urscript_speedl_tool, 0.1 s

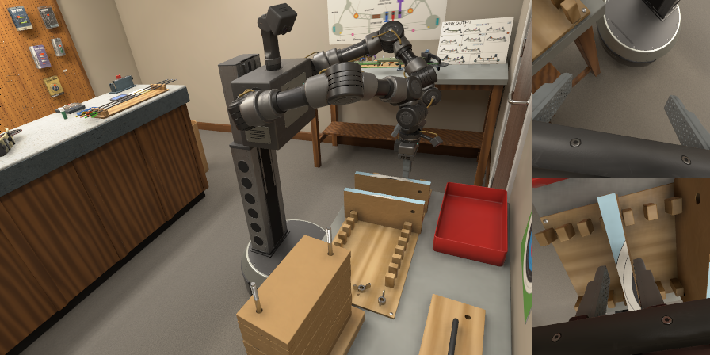R 402 631 1007, 0 100 0, -51 0 -86, 30. L 485 661 1317, -53 85 -3, -6 0 100, 110. Base. Camera 785, -7 50 86, 99 14 0

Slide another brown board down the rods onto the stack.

speedl(in_tool([0.000, 0.000, 0.000, 0.00, 0.00, 0.00]), a=5) # right
rq_move(186) # right
speedl(in_tool([0.000, 0.000, 0.000, 0.00, 0.00, 0.00]), a=5) # left
rq_move(0) # left
set_base([0.000, 0.000, 0.00])
